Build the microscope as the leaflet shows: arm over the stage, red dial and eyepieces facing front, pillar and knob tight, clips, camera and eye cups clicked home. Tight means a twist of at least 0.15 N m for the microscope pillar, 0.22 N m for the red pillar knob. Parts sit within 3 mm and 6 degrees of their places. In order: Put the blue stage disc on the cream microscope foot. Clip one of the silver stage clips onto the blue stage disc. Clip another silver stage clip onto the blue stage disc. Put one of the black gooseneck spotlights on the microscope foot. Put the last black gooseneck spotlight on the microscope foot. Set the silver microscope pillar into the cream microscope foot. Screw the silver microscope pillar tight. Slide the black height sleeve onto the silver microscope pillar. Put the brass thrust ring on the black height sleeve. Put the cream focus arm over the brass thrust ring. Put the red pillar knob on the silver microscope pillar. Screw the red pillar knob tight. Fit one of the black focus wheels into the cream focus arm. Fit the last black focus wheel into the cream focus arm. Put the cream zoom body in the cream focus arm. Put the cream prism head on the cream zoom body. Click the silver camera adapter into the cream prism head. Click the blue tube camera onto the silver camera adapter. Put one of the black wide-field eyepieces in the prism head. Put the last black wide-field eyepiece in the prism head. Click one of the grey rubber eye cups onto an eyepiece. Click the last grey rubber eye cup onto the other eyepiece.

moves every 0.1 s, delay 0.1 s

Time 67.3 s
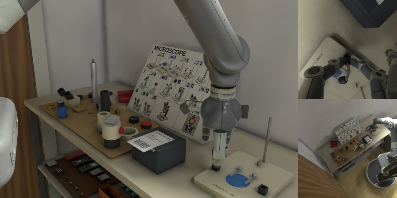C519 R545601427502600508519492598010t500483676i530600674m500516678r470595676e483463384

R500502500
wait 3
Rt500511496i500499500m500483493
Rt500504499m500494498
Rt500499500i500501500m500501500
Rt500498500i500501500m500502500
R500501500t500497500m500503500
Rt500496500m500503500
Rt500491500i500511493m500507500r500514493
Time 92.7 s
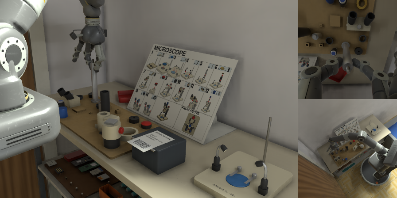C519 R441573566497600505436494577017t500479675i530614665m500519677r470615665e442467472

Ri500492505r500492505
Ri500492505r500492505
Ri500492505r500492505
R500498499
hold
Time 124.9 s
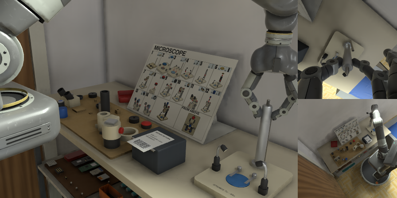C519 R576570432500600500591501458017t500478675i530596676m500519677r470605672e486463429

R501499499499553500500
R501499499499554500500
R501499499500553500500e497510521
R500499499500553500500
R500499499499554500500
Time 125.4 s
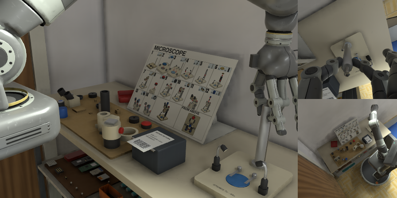C519 R576570432500600500511500401017t500479675i530595676m500519677r470605672e484467440

R500499499500554500500
R500499499500553500500
R500499499500552500500
R500499500499548500500
R500499500499540500500
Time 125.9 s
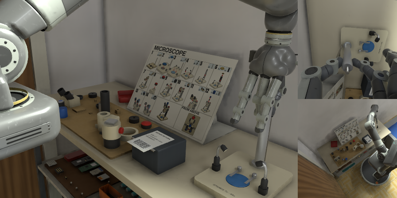C519 R576570432500600500421500439017t500479675i530595676m500519677r470605672e483474450

R500499500500523500500
hold
hold
Rt500523490m500467484r500502499
R499499499500499500500t500508497m500488496r500501499
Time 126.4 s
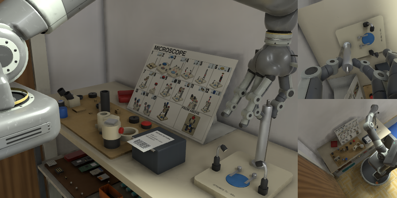C519 R576571432500600500407500464017t500479675i530595676m500519677r470605672e483478454

R499499499500498500500t500499500m500501500r500501500
R500499500500497500500t500498500m500502500
R500500500500495500500t500497500m500503500r500499501
R499500499500491500500t500496500m500503500
R499500499500480500500t500493500i500514493m500506500r500509494
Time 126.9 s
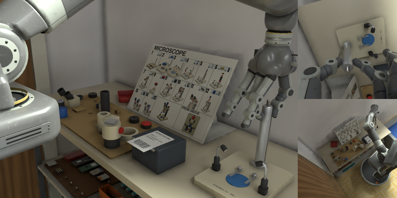C519 R576570432500600500409500458024t500475676i530595676m500523678r470605672e483477453

R500500499500467500500t500495500i500517491r500509494
R501500500500456500500i500517490r500514490
R501499500500449500500i500516489r500508494
R500499500500447500500i500513490
R500499500501447500500i500509492r500505496
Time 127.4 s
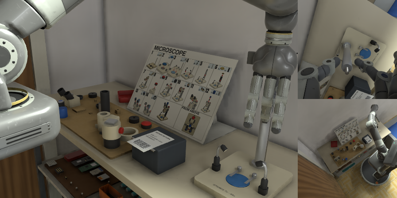C519 R576570431500600500464499407035t500470676i530618663m500528678r470617664e483471446

R500500500501446500500i500505496r500505495
R501500500500447500500r500505495
R501500500500447500500r500505496
R500499501500447500500r500503497
R500499500500446500500
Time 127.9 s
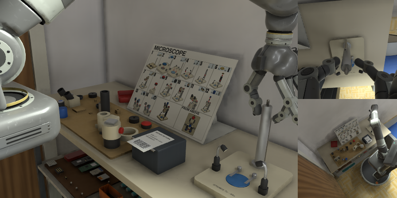C519 R577570432500600500563500422035t500470676i530625657m500528678r470620661e485465436

R500500500500447500500r500505496
R500500501501447500500r500503497
R500500501500447500500
R500499500500447500500r500505496
R500500501500447500500r500503497
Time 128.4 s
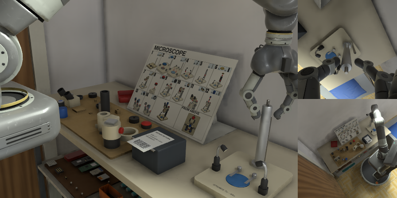C519 R577570432500600500599500514035t500470676i530625657m500528678r470618663e486462426

R500500500500447500500
R499500500500447500500r500505496
R499499500500446500500r500503497
R499499500500447500500
R499500501500447500500r500505496
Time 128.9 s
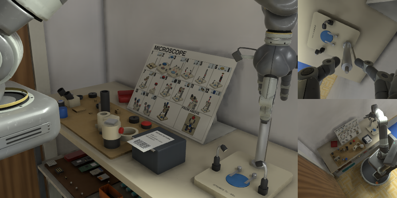C519 R576570432500600500538500593035t500470676i530625657m500528678r470618662e488460417

R499501500500446500500r500507494
R500500500500446500500e503502490
R500500500499448500500
R499500500499453500500r500503497
R499500500500461500500r500503497
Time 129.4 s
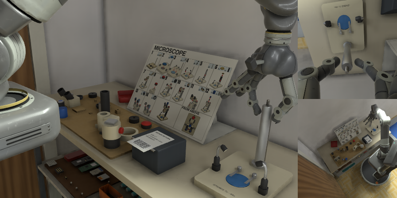C519 R576570432500600500441500580035t500470676i530625657m500528678r470622659e489460410

R500500499500477500500
Rr500504496
hold
hold
Rt500504500m500497500r500502498
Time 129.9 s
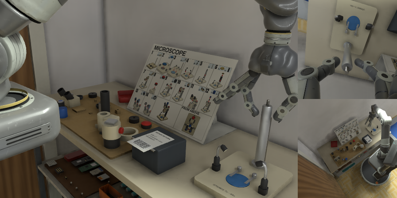C519 R576570432500600500420501560035t500470676i530625657m500528678r470622659e489460407

R500500500500501500500t500505500m500496500
R500500501500502500500m500496500
R500500501500502500500t500505500m500496500r500503497
R500500500500502500500t500505500m500496500
R500500500500502500500m500496500
R499499500500505500500t500499500m500496500
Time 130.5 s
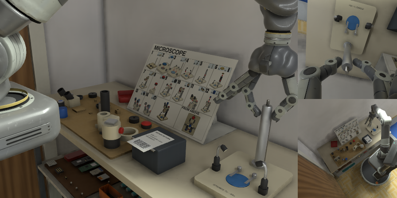C519 R576570432500600500422501563024t500476676i530625657m500523678r470621661e489460408

R499500500500510500500t500505498m500493498
R500500500500521500500t500517493i500497503m500477490r500501499
R500500500500532500500t500528487i500493506m500463480r500497502
R500499500501542500500t500530485i500492507m500459476r500494505
R500499501501549500500t500530486i500492506m500459477r500494505
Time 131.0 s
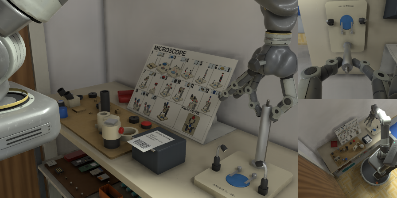C519 R576571432500600500446500584018t500478675i530622660m500519677r470618663e489460410

R500499501500551500500i500492506r500495503
R500499501500551500500i500492506r500496503
R501499501500552500500i500492505r500496502
R501499501500552500500r500495503
R501499501500551500500
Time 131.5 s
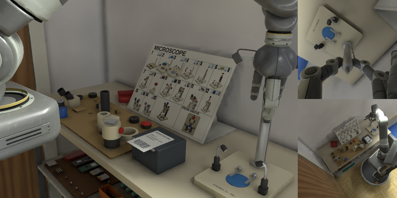C519 R576571432500600500540500592017t500479675i530610669m500519677r470609669e488460417

R501499501500551500500i500495503r500495503
R501499501500551500500i500493504r500495503
R501499501500552500500
R501499500500552500500
R501499500499551500500
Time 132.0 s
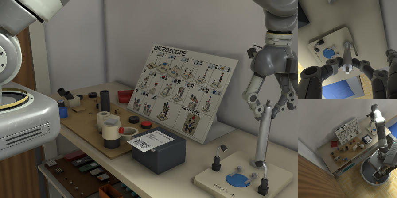C519 R576571432500600500599500516017t500478675i530600674m500519677r470602674e486462425

R501499500499551500500
R501499500500552500500
R501499500500552500500
R501499499500551500500
R501499499500551499500
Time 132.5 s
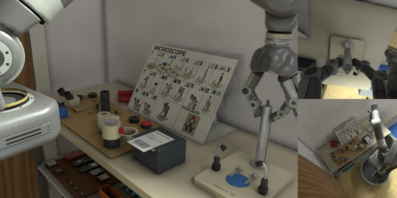C519 R576571432499600500567501425017t500479675i530599675m500519677r470601674e485465434

R501499499500552500500
R501499499500552500500e498512521
R501499499499550500500
R500499499499540500500
R500499499500530500500
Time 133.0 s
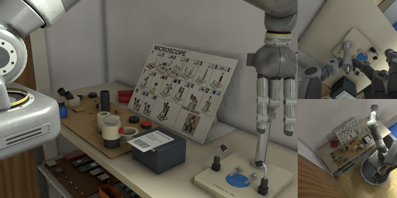C519 R576571432500600500474500403017t500479675i530599675m500519677r470601674e483470445

R500499499500527500500
R500499499500526500500
R500499499500526500500
R500499499500526500500
R500499499500526500500
